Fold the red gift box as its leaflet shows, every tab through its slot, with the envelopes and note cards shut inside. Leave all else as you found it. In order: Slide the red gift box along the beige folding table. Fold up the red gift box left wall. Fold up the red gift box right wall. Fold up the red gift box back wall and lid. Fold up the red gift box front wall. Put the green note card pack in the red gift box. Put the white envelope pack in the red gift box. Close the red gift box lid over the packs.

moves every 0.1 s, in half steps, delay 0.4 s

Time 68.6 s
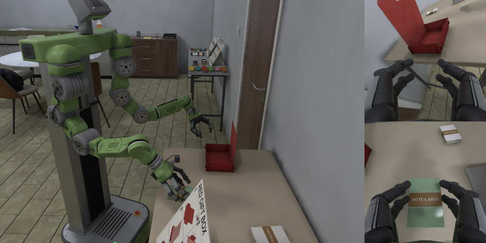C525 R504674463568573494491500400058t519463647i518537646m482542647r482457647e397646506 L535680596544542421412540473048t518532647i518468646m482469647r482532646e438659613

R550494589502498500500m500480497r500520497
R550492589502498500500m500480497r500522496
R550494589m500479497
R552494588m500478496r500523496
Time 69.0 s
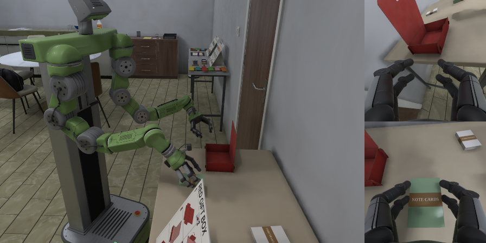C525 R516673483568573494491500400058t519463647i518537646m482542647r482458647e401646508 L535680596544542421412540473048t518532647i518468646m482469647r482532646e438659613

R550494589m500477496r500524496
R550494589m500476496r500525495
R550494589m500475495r500526495
R552492588500498498500m500474495
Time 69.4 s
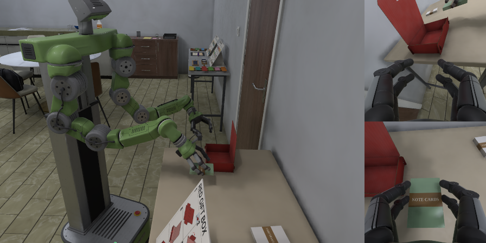C525 R527673503568573494492500400058t519463647i518537646m482542647r482458647e410644511 L535680596544542421412540473048t518532647i518468646m482469647r482532646e438659613

R549492587r500527495
R549494587502498500500m500473495r500528494
R546494582502498500500m500472494r500529494
R528494551m500471494
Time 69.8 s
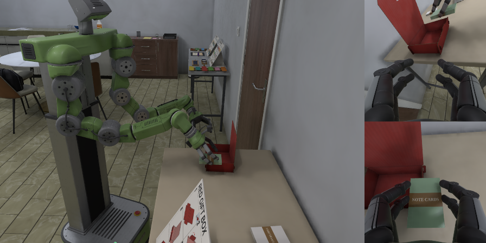C525 R539672522568573494492500400058t519463647i518537646m482542647r482458647e421640517 L535680596544542421412540473048t518532647i518468646m482469647r482532646e438659613

Rm500470493r500530493
Rr500531493
Rm500469493r500532493
Rm500468492r500533492
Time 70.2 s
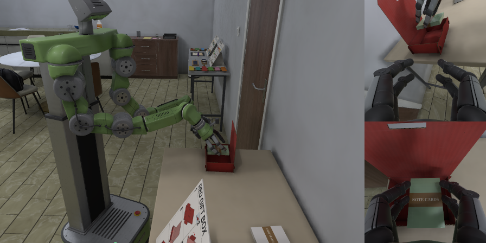C525 R550671541568573495493500400058t519463647i518537646m482542647r482458647e433634525 L535680596544542421412540473048t518532647i518468646m482469647r482532646e438659613

Rm500467492
Rr500534492
R497498497m500466491r500535491
Rm500465491
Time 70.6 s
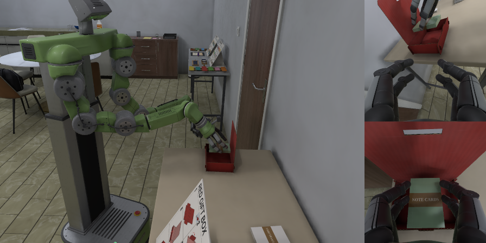C525 R552671543568573495493500400058t519463647i518537646m482542647r482458647e434633526 L535679596544542421412540473048t518532647i518468646m482469647r482532646e438659613

Rr500536491
Rm500464491r500537490
Rm500463490r500538490
R498512499t500498500i500502500m500464490r500537490
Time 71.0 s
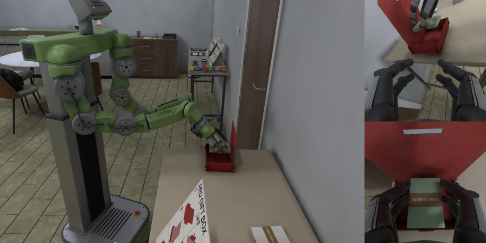C525 R552671543568573495493500400058t519463647i518537646m482541647r482458647e434634526 L535680596544542421412540473048t518532647i518468646m482469647r482532646e438659613

R496534499
R496552499i500501500m500463490r500538490
R496558499r500538489
R496552499r500539489
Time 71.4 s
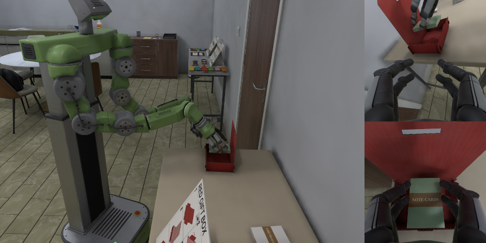C525 R552671543568573496493500400058t519463647i518537646m482541647r482459647e434634526 L535680596544542421412540473048t518532647i518468646m482469647r482532646e438659613

R496538499m500462489
R498528499
R498522500r500540489
R498516499m500461489
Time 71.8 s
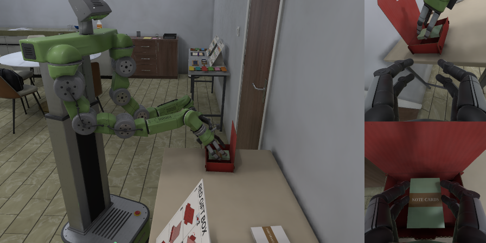C525 R551682543568573495493500400061t519462647i518538646m482541647r482459647e434637526 L535680596544542421412540473048t518532647i518468646m482469647r482532646e438659613

R498506499
hold
Rr500541488
Rm500460489
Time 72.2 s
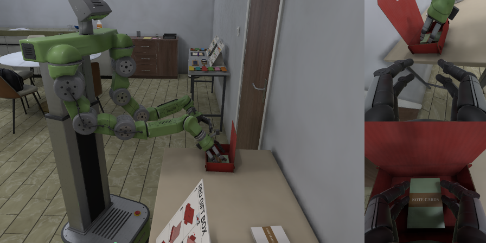C525 R551689543568573495493500400061t519462647i518538646m482541647r482459647e434639526 L535680596544542421412540473048t518532647i518468646m482469647r482532646e438659613

Rt500494500i500507500m500466491r500535491
Rt500488500i500512500m500472494r500530494
R498502499t500484500i500516500m500479498r500523498
Rt500485500i500516500m500485500r500516500
Rm500489501r500513501
Rm500492502r500510502
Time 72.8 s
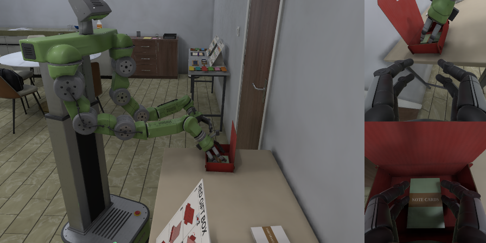C525 R551689543568573495493500400068t519458647i518542647m482541647r482459647e434639526 L535680596544542421412540473048t518532647i518468646m482469647r482532646e438659613

Rm500495502r500506502
R498504499m500498501r500503501
Rm500501500r500499500
Rm500504500r500496499
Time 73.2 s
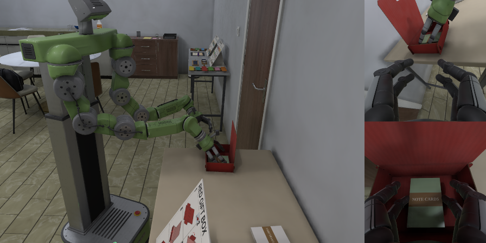C525 R551689543569573496493500400102t519441647i518559647m482543648r482458648e434639526 L535679596544542421412540473048t518532647i518468646m482469647r482532646e438659613

Rm500507500r500493499
Rm500510499r500491499
Rm500512499r500489499
Rm500513498r500490498
Rm500513498r500492499
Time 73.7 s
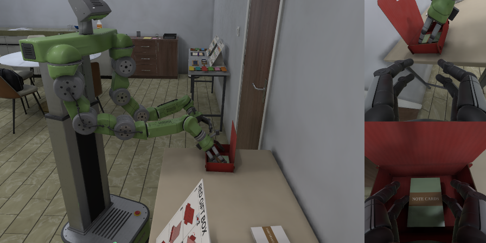C525 R551689543569573495493500400103t519441647i518560647m482545649r482455649e434639526 L535680596544542421412540473048t518532647i518468646m482469647r482532646e438659613

Rm500510498r500493499
Rm500508498r500496499
Rm500502500r500496499
Rm500498500
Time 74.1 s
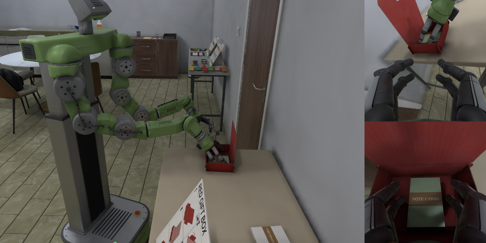C525 R551689543568573495493500400103t519441647i518560647m482555648r482444647e434639526 L535680596544542421412540473048t518532647i518468646m482469647r482532646e438659613

hold
Rm500496501
hold
Rm500497501
R498498500m500496501
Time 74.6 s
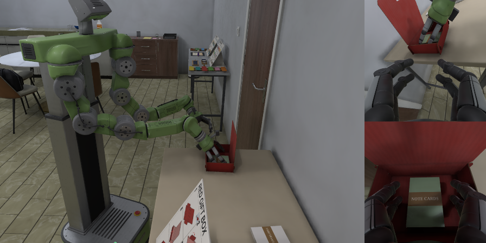C525 R551689543568573495493500400103t519440647i518560647m482563646r482439646e434639526 L535680596544542421412540473048t518532647i518468646m482469647r482532646e438659613

Rr500500499
R498496500r500501500
R498486499m500496500
R500468498m500498500r500501501
R500452498m500501500
R498440499
R497432497m500502500
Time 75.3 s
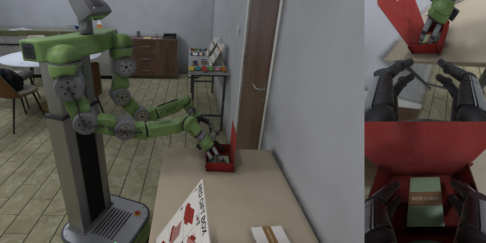C525 R551689543568573495493500400103t519440647i518560647m482559647r482439646e434639526 L535680596544542421412540473048t518532647i518468646m482469647r482532646e438659613

R497426495e502486500
R491422480500496498500
R482422459501494494500
R476422440500492492500
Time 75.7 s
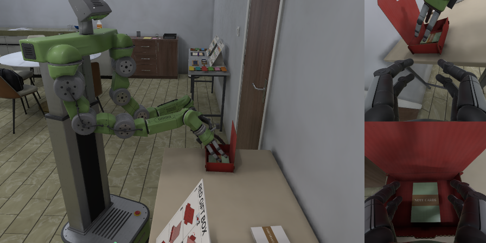C525 R551678543568573496493500400103t519440647i518560647m482559647r482439647e433637526 L535680596544542421412540473048t518532647i518468646m482469647r482532646e438659613

R471426429500490492500
R468428425502488491500
R470430425502488491500
R470430425500488490500
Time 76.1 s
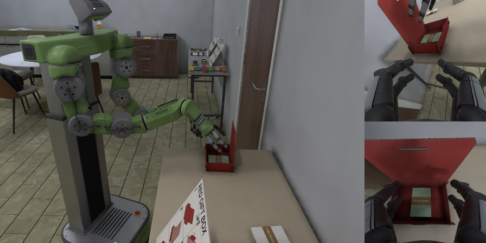C525 R548660535571570498497501400103t519440647i518560647m482560647r482440647e430635522 L535680596544542421412540473048t518532647i518468646m482469647r482532646e438660613

R470430425500488490500
R469430423500488492500
R469428423500488492500
R469430423502490489500
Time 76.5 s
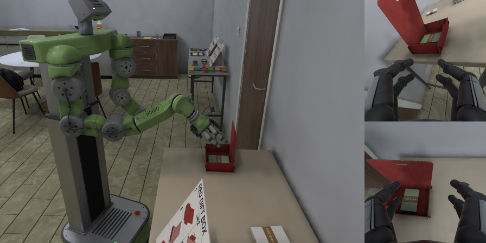C525 R543646522575565505505502400103t519440647i518560647m482560647r482440647e425635516 L535680596544542421412540473048t518532647i518468646m482469647r482532646e438660613

R470428425502490489500
R468430425500488492500
R468430425500488492500
R476444442502492491500
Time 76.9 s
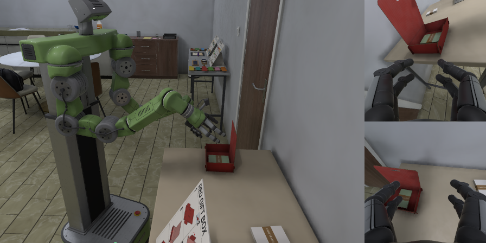C525 R537631506579560512514501401103t519440647i518560647m482560647r482440647e421633509 L535680596544542421412540473048t518532647i518468646m482469647r482532646e438660613

R487472472501496496500
hold
hold
hold
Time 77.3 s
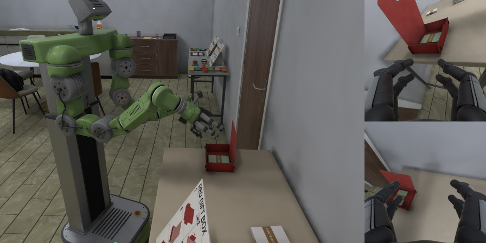C525 R530615489582553520523500403103t519440647i518560647m482560647r482440647e420627499 L535680596544542421412540473048t518532647i518468646m482469647r482532646e438660613

hold
hold
hold
hold
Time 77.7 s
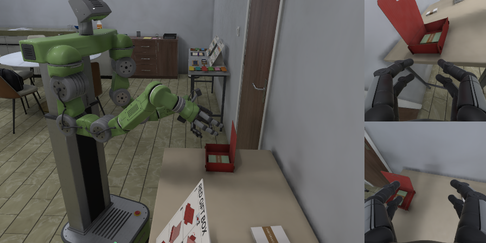C525 R530614489582553520524500403103t519440647i518560647m482560647r482440647e421627499 L535680596544542421412540473048t518532647i518468646m482469647r482532646e438660613

B502499503
B507496514
B514491528
R502502498 B522486542
B529482554
B533480564
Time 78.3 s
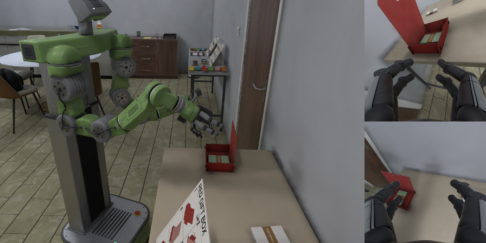C525 R530614489582553520524500403103t519440647i518560647m482560647r482440647e421627499 L535679596544542421412540472048t518532647i518468646m482469647r482532646e438660613

B536479570
B538478572
B538479572
B535480568
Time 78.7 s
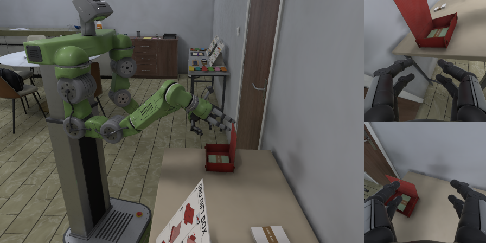C525 R544614499580553530535500406103t519440647i518560647m482560647r482440647e435627495 L536679606553542426416540462048t518532647i518468646m482469647r482532646e438660611

B531482561
B526484550
B520488538
B512492524
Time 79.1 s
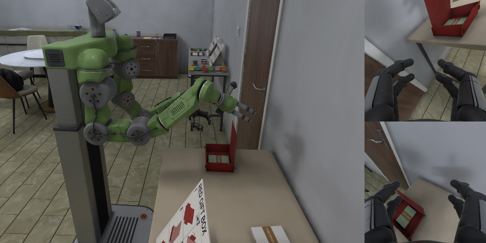C525 R568614520571553546554500416103t519440647i518560647m482560647r482440647e461627494 L537680623567542439426540445048t518532647i518468646m482469647r482532646e440660607

hold
hold
R493500494e497494497 Le502488501 B500500500
R494518463496506505500e489498488
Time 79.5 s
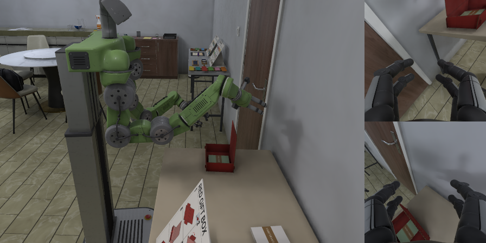C525 R582615538563553556566500425103t519440647i518560647m482560647r482440647e480627496 L535680635576542451435540435048t518532647i518468646m482469647r482532646e441660605

R495540428495510511500
R499548408494512513500
R498544406495514511500
R497542408495514511500
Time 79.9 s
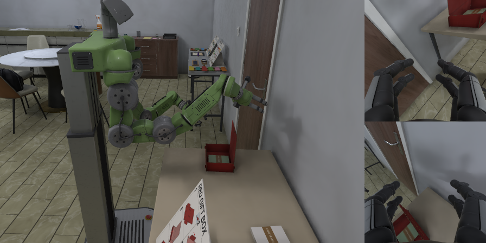C525 R582614540562553558568500426103t519440647i518560647m482560647r482440647e481626496 L534679637577542452437540433048t518532647i518468646m482469647r482532646e441659604

R497542410494514513500
R498544410494514513500
R501544409492514512500
R501544409493512510500
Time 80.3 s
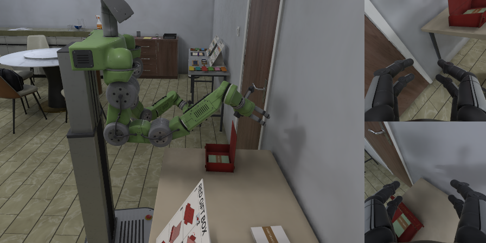C525 R582624523562560550561503421103t519440647i518560647m482560647r482440647e478628491 L534680637577542452437540434048t518532647i518468646m482469647r482532646e441658604

R499544408493512510500
R499544408495514511500
R499542410494514513500
R499544410492514512500
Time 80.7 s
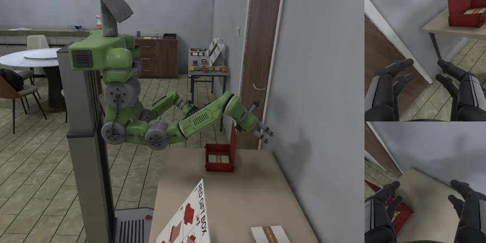C525 R582634503561568541552504415103t519440647i518560647m482560647r482440647e477628487 L534680637577542452437540433048t518532647i518468646m482469647r482532646e441658604

R501544409493514510500
R501544409493514510500
R499542408493514510500e518506472 Le500498500
R499542408495514511500
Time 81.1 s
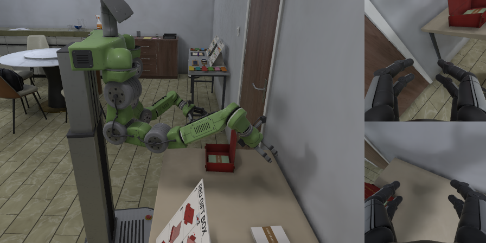C525 R582644483558574533544505410103t519440647i518560647m482560647r482440647e478628482 L534679637577542452437540433048t518532647i518468646m482469647r482532646e441658604

R499542408495516511500
R499542410493516510500
R500542411493514510500
R500542411493514510500
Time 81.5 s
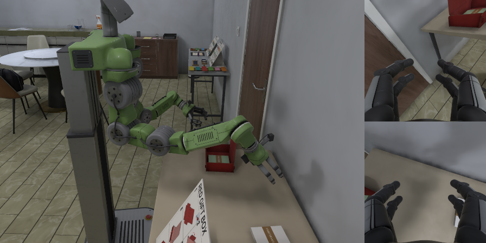C525 R582654463554580524535504406103t519440647i518560647m482560647r482440647e481629476 L534679637577542452437540434048t518532647i518468646m482469647r482532646e441658604

R500544411493514510500
R499544410492514512500
R499540416493512510500
R498522448495508505500
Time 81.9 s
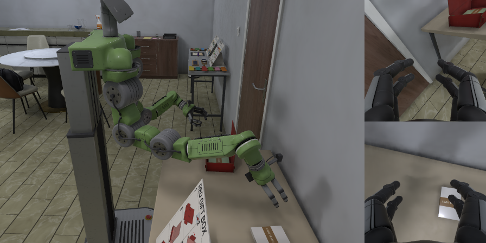C525 R583665440548586515523503403103t519440647i518560647m482560647r482440647e487627467 L534679637577542452437540434048t518532647i518468646m482469647r482532646e441658604

R499506483
hold
hold
hold
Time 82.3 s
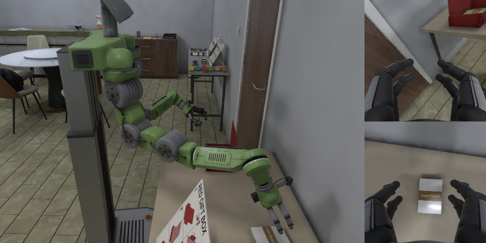C525 R583673424542590508515501401103t519440647i518560647m482560647r482440647e492625460 L534679637577542452437540434048t518532647i518468646m482469647r482532646e441658604

hold
R499496502
hold
hold
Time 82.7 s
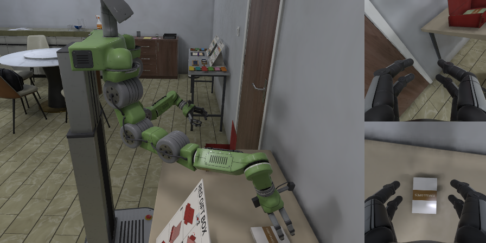C525 R583674421542590506514500401103t519440647i518560647m482560647r482440647e492625460 L534679637577542452437540434048t518532647i518468646m482469647r482532646e441658604

hold
R497522503500504500500t500505500i500495500m500496500r500504500
R496546505500508500500
R496552505500508500500m500496500r500504500
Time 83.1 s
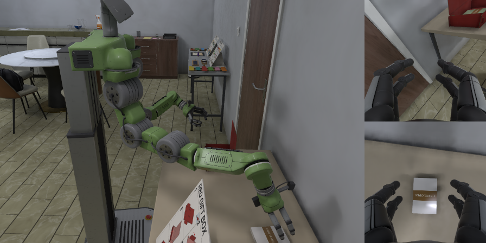C525 R583674421542590506514500401103t519440647i518560647m482560647r482440647e492625460 L534679637577542452437540434048t518532647i518468646m482469647r482532646e441658604

R495544503500506500500i500495501m500495501r500505501
R498534501t500510501i500483501m500483501r500517501
R498526501t500499500i500499500m500500499r500500499
R498522501t500497499i500505499m500505499r500496499
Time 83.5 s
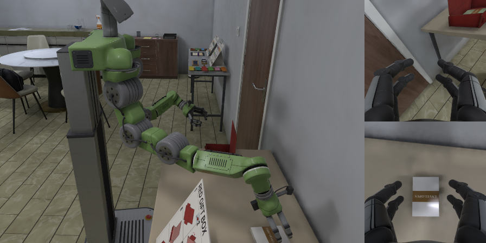C525 R583681422542591504510500401095t519445647i518556647m482556647r482443647e491627461 L534679637577542452437540434048t518532647i518468646m482469647r482532646e441658604

R498522501t500495499
R498512499
R498502499
hold
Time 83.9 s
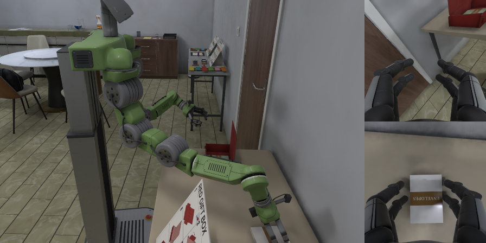C525 R582688422542591504508500400084t519448647i518548647m482549647r482450647e491630461 L534679637577542452437540434048t518532647i518468646m482469647r482532646e441658604

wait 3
Rt500508500i500494500m500495500r500505500
Rt500514500i500489500m500489500r500511500
Ri500488500m500488500r500512500
Ri500488500m500488500r500512500
Ri500488500m500501500r500507500
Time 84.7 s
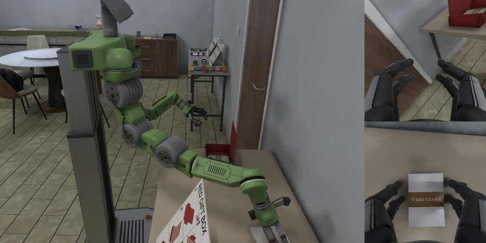C525 R582690422542591504508500400093t519445646i518554647m482555647r482445647e491631461 L534679637577542452437540434048t518532647i518468646m482469647r482532646e441658604

Rt500503500i500489500r500499500
Rt500506500i500499500r500499500
Rt500506500m500499500r500501500
Rt500505499i500490498m500489499r500512499
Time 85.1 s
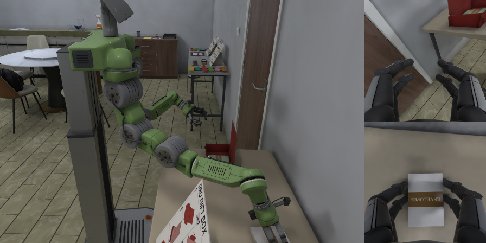C525 R582690422542591504508500400067t519459646i518542647m482546647r482455647e491631461 L534679637577542452437540434048t518532647i518468646m482469647r482532646e441658604

Rt500512498i500476495m500475497r500526497
Rt500521494i500464488m500462492r500540491
Rt500519494i500462486m500462490r500543489
Rt500511496i500465487
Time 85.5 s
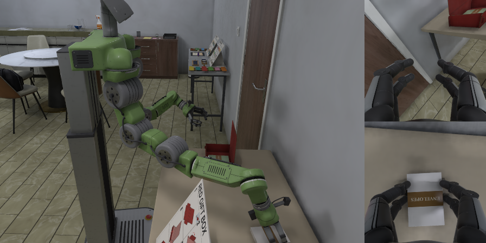C525 R582690422542591504508500400057t519464646i518538647m482547647r482453647e491631461 L534679637577542452437540434048t518532647i518468646m482469647r482532646e441658604

Rt500500501i500471489m500472492r500544491
R498490501t500493503i500478492m500479495r500540494
R498476501t500483506i500503501m500496501r500525500
R500456500m500495501r500529500
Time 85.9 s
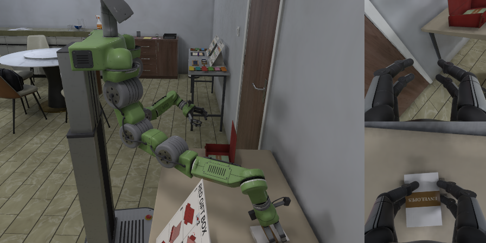C525 R582690422542591504508500400030t518484641i518530646m482536646r482450646e491631461 L534679637577542452437540434048t518532647i518468646m482469647r482532646e441658604

R499438502i500503502m500493501r500532499
R499428516501498498500i500499500m500486499r500532497
R498426543502494494500t500499500i500496499m500482498r500532495e490492520
R497432570505490491500i500493499m500478497r500532494e482504528
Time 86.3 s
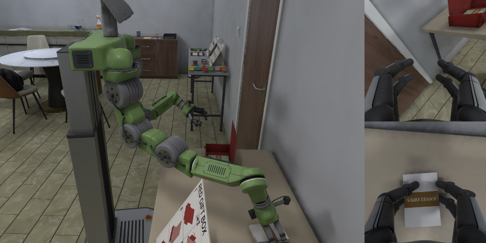C525 R582689422542591504508500400035t519478644i518530646m482536646r482449646e490631461 L534679637577542452437540434048t518532647i518468646m482469647r482532646e441658604

R497440584505486489500i500491498m500474496r500534493
R497448591505484489500i500490498m500472495r500535492
R498452593507484490500i500489498m500469494r500537491
R498452595508484488500i500487498m500467494r500539490
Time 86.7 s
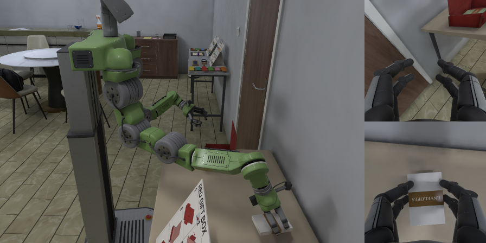C525 R582675426544590505510500401052t519470647i518538648m482545648r482458648e489628463 L534679637577542452437540434048t518532647i518468646m482469647r482532646e441658604

R498450593508484488500i500486498m500465493r500541489
R497450593507484490500i500485497m500463491r500543488
R498450593507484490500i500484497m500461490r500544487
R498452593506484487500i500483497m500459489r500546485
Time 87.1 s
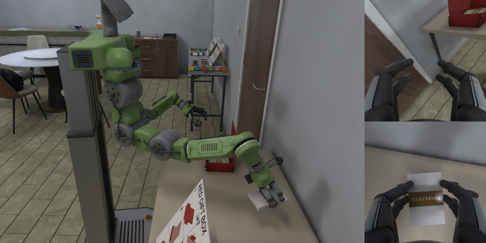C525 R582663445551585512520502402052t519469646i518537647m482545648r482458648e484629471 L534680637577542452437540433048t518532647i518468646m482469647r482532646e441658604

R498452593506484487500i500482496m500457488r500548484
R497452593508484488500i500482496m500456487
R497452593508484488500i500481496m500454486e494502521
R497452591508486488500i500480496m500453485e496502520
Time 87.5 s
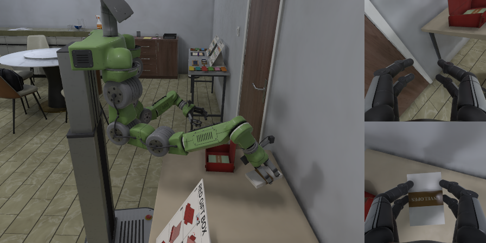C525 R582652465556580522531504405051t519469646i518537647m482544647r482457648e480629478 L534679637577542452437540434048t518532647i518468646m482469647r482532646e441658604

R499450591507486490500i500480496m500452485e500500521 Le500500500
R499450591505484489500i500480495
R497450591506484487500i500480495
R497452591506484487500i500480495
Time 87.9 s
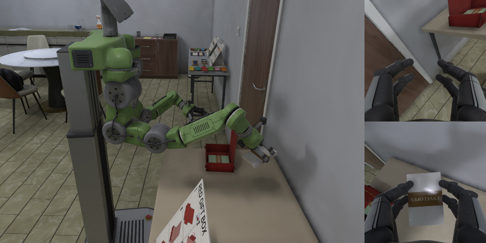C525 R582642486560573531542504409050t519469646i518536647m482542647r482456648e477629483 L534680637577542452437540434048t518532647i518468646m482469647r482532646e441658604

R497452591506484487500i500480495r500552485
R497450591508484488500i500480495
R498452589508486488500i500479495
R498452589506486487500
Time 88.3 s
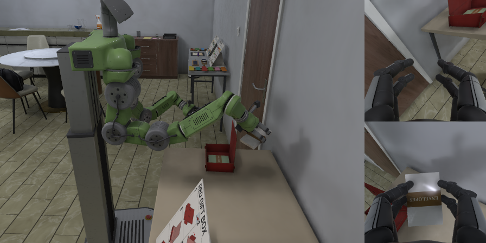C525 R582631506563567541552503415048t519469646i518533647m482540647r482454647e477629488 L534680637577542452437540433048t518532647i518468646m482469647r482532646e441658604

R498450589506484487500i500479494
R497462570505488491500
R497482532504494495500
hold
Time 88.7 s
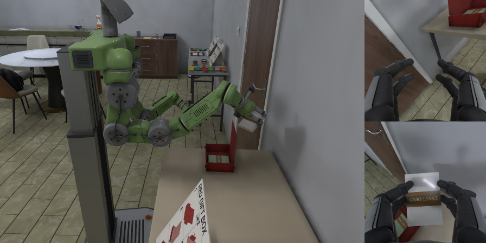C525 R582621526563559550561502421047t519469646i518532647m482539647r482453647e478627493 L534680637577542452437540433048t518532647i518468646m482469647r482532646e441658604

R497498495
hold
hold
hold
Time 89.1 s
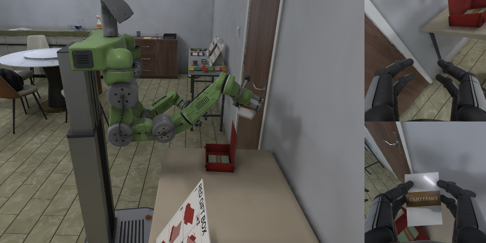C525 R582614541563553557568500426047t519469646i518532647m482538647r482452647e481625497 L534680637577542452437540433048t518532647i518468646m482469647r482532646e441658604

R497498497i500479493
R497498495i500478493
hold
hold
hold
